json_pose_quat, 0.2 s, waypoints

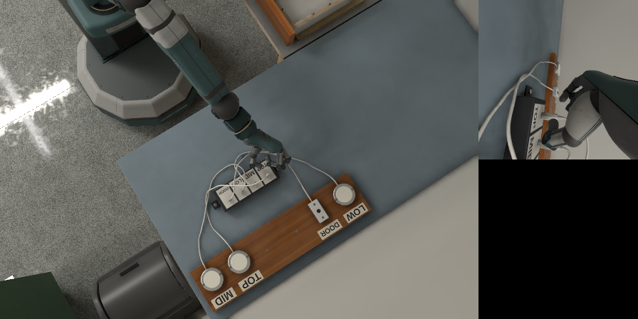R 792 115 57, 65 -37 -67, 62 76 18, 24, tips 16 20 107, 16 73 108, 7 44 71. Camera 898 -62 1394, -13 9 -99, 55 83 0
{"arm": {"position": [0.792, 0.115, 0.057], "rotation": [0.404, 0.342, 0.847, -0.055], "gripper": 0.024, "thumb": [0.016, 0.020, 0.107], "index": [0.016, 0.073, 0.108], "middle": [0.007, 0.044, 0.071]}}

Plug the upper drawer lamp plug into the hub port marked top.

{"arm": {"position": [0.774, 0.126, 0.094], "rotation": [0.394, 0.342, 0.852, -0.047], "gripper": 0.022, "thumb": [0.016, 0.021, 0.107], "index": [0.016, 0.073, 0.107], "middle": [0.007, 0.044, 0.073]}}
